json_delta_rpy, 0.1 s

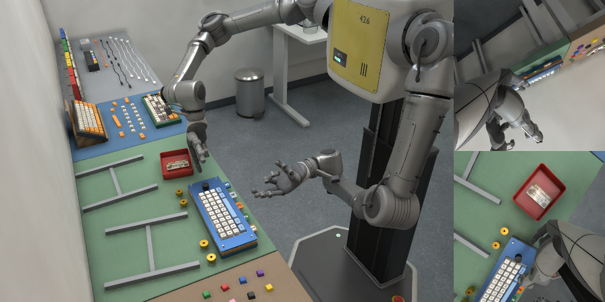R 552 -164 101, 10 79 -60, -6 -60 -80, 51, tips 11 4 133, 16 97 135, 7 47 80, -11 44 71. L 397 14 109, 82 8 57, -58 16 80, 104, tips 9 7 134, 26 -113 135, 7 -114 135, -11 -43 77. Base. Camera 826 830 854, -29 -77 -57, -92 39 -7

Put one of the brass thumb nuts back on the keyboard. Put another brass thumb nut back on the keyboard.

{"left": {"ring": {"ring_x": -0.1, "ring_y": -1.3, "ring_z": -3.6}}}
